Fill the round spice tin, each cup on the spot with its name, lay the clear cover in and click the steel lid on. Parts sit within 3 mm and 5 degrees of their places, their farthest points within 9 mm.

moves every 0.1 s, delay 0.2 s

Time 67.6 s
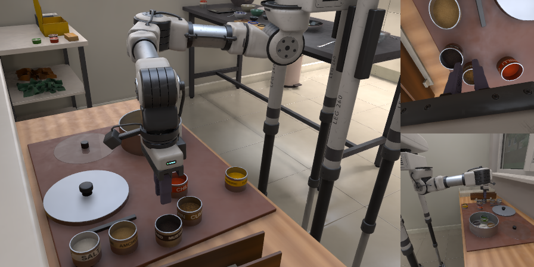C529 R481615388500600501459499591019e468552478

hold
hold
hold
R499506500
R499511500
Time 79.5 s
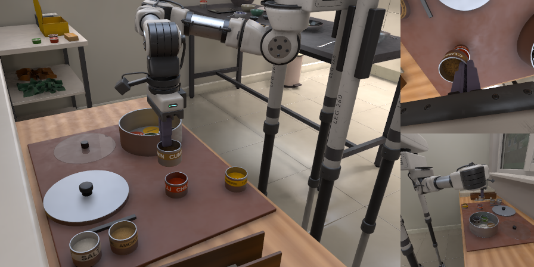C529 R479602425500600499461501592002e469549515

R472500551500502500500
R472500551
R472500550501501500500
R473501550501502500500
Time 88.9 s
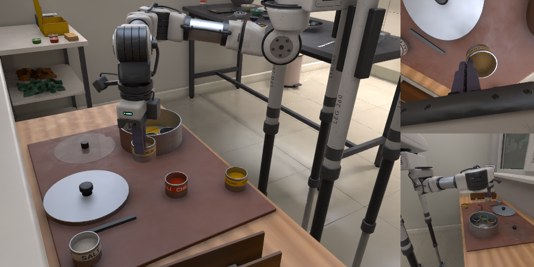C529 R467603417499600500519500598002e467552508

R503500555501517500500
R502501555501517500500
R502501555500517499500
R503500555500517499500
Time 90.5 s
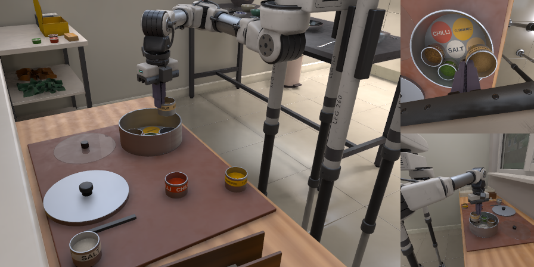C529 R471607485500600500574500567002e503557569

R501525500
R500529499
R500529500
R500525500
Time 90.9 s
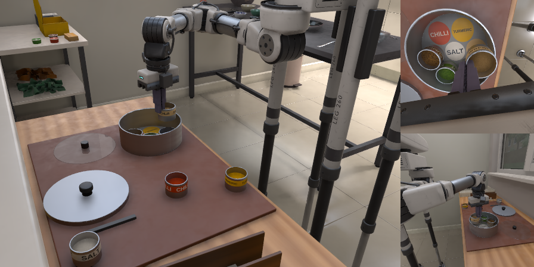C529 R471613485500600500574500567002e503560569

R500519500
R500512500
R500506500
hold
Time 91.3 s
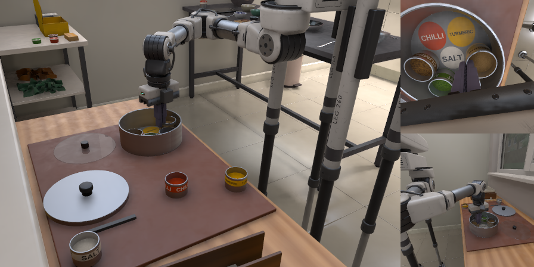C529 R471623485500600500574500567002e503565569

hold
R500501500500500500518
hold
hold
hold
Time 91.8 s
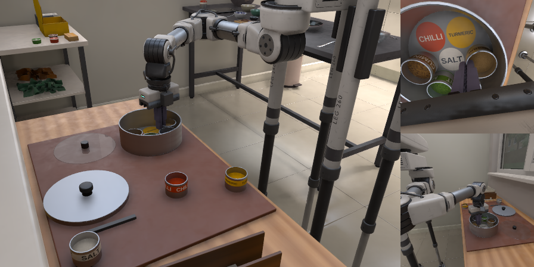C529 R471625485500600500574500567002e503566569

hold
hold
R500495500
R500486500
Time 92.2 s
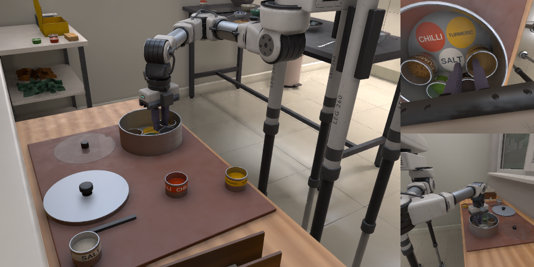C529 R471625485500600500574500567020e503566569

R499476494
R497469483
R495471468500501500500
R493481454
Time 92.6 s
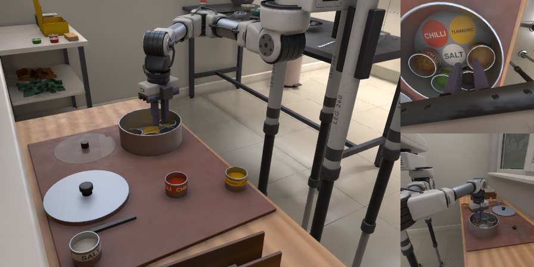C529 R471618483500600500574500567020e503563569

R491491446500501500500
R490497444500502500500e459497449
R490500444e464501450
R491501443
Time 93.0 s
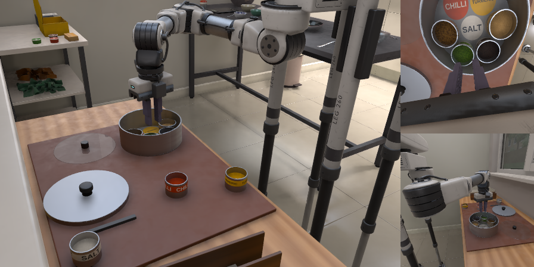C529 R467611464500600500575500566020e488557555

R491500443499501500500
R490500443500502500500
R490500444500502501500
R491500444499502501500
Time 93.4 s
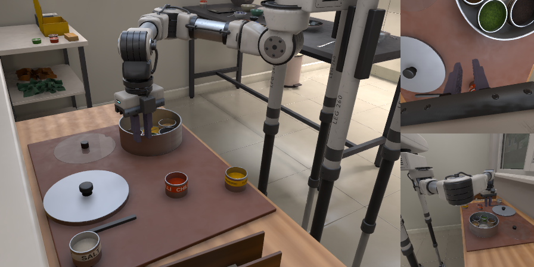C529 R463611441501600500577499564020e474557533

R491500444
R490500444499502500500
R490500443
R490500443500502501500
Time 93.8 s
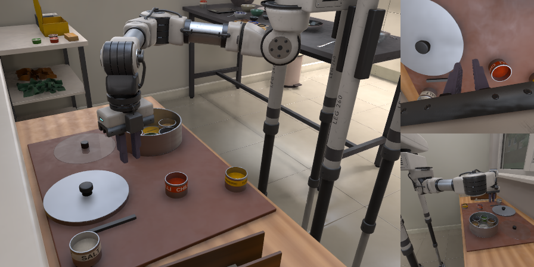C529 R459611417500600500578500562020e467556510

R490500444
R490500444499501501500
R490503445499501500500
R490508447
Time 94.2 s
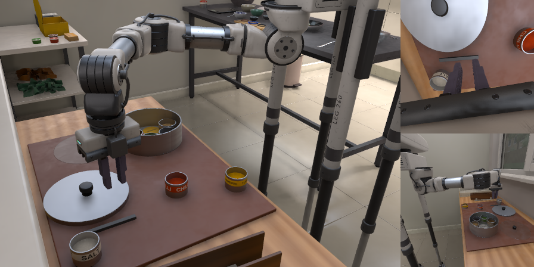C529 R455611394500600501580499560020e467555486

R492513458500501500500
R495517474
R496515488
R497508497499500501500
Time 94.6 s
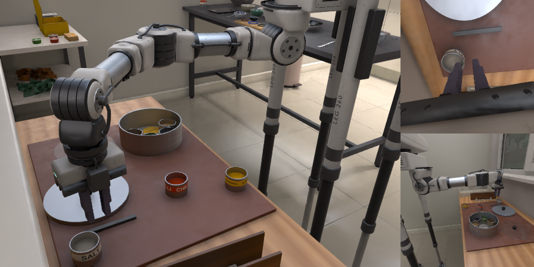C529 R452615374501600501581499559020e472557463

hold
hold
hold
R500506500
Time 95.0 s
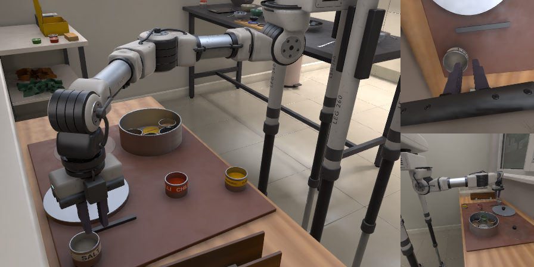C529 R451618372500600500581500559020e473559460

R500511500
R500515500
R500515499
R500513499
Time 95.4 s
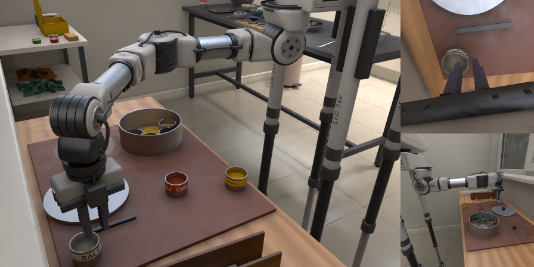C529 R451621372500600500581500559020e473560460

R500510500
hold
hold
R500500500
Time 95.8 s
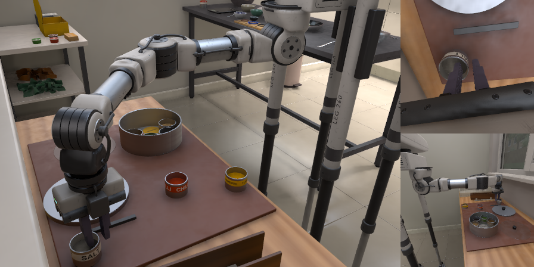C529 R451626372500600500581500559020e473563460

R500500500500500500480
hold
hold
hold
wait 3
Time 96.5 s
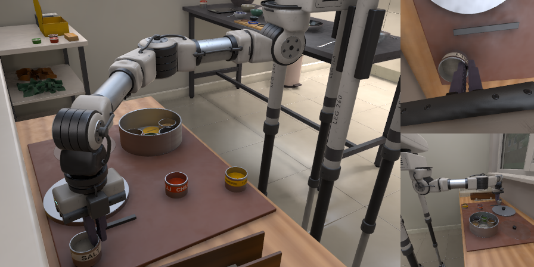C529 R451626372500600500581500559003e473563460

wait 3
R500492500
R500482501
R501467504500499500500
R501458509500497500500
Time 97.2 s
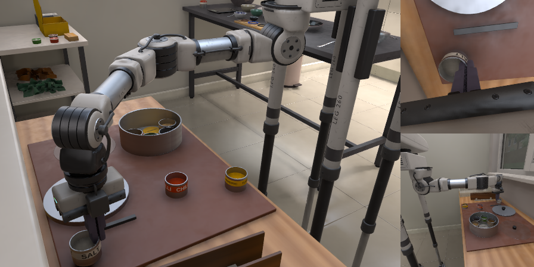C529 R451624372500600500581500559002e473562460

R502456521500493500500
R503462533500490500500e489483536
R504475544500488500500e487491547
R505488551501487500500e488496553
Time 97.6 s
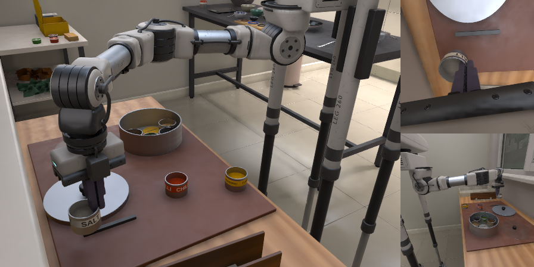C529 R452608378499600500576500565002e472554465

R505496555501486499500e490500555
R506499555501486499500
R506501556500486499500
R506501556500487500500
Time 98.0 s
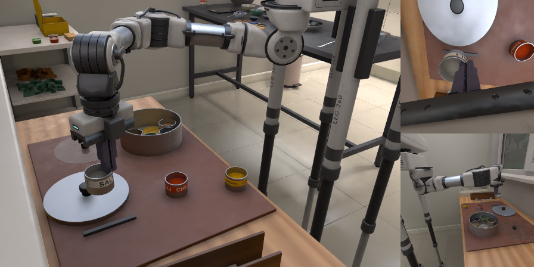C529 R454602399499600500563500578002e467552486

R505501555500487500500
R506500555501486499500
R506501555501486499500
R506501555501487499500
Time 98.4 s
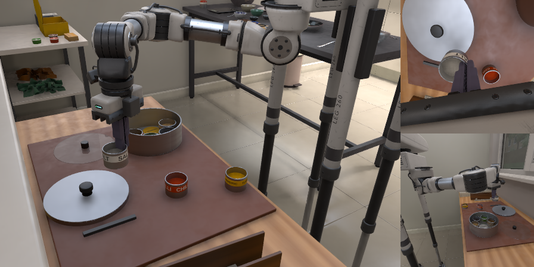C529 R457602422499600499547501588002e467553509

R505501555500487500500
R505500555500487500500
R506500555500487499500
R506500555501486499500e527510548
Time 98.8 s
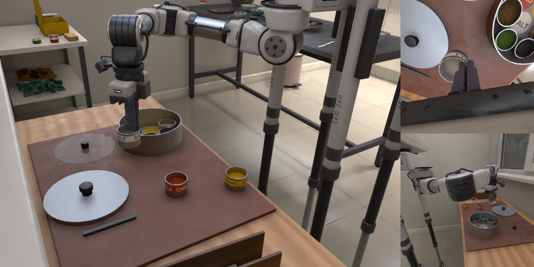C529 R459603445499600500529501596002e473554531

R505500555501486500500e531507547
R505501554501487500500e536493546
R506502553500490499500e539489542
R505505549500492499500
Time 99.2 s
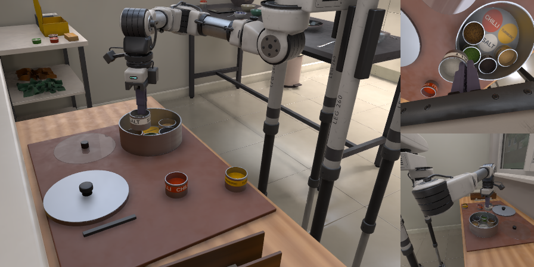C529 R462603467499600500509500600002e485557551

R504509536
R502511521501498500500
R501507509
hold
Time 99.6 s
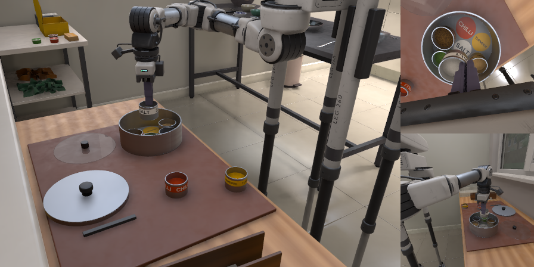C529 R464605485500600499500501600002e500556566

R500500500
hold
R500501500
R500507501
R500516501
R500524500
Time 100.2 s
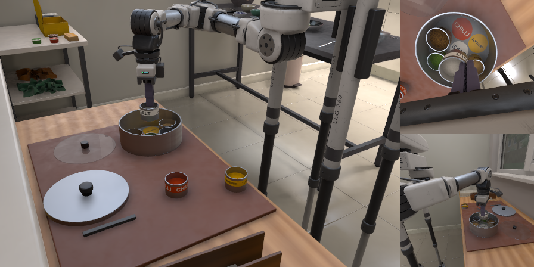C529 R464607486500600500499500600002e501557568

R500529500
R499529500
R500526500
R500519500
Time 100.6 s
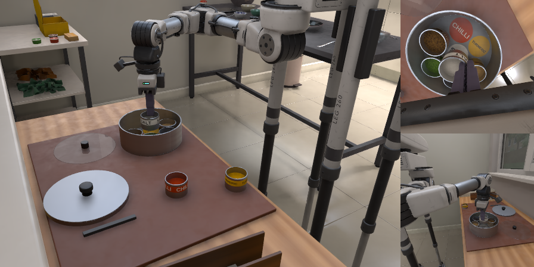C529 R464616486500600500499500600002e502561568

R500513500
R500506500
hold
hold
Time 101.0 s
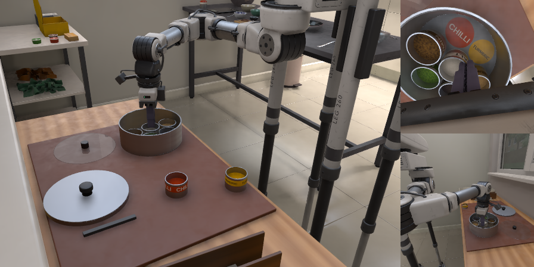C529 R464624486500600500499500600002e502566568

R500501500499500500518
hold
R500501500500500500500
hold
hold
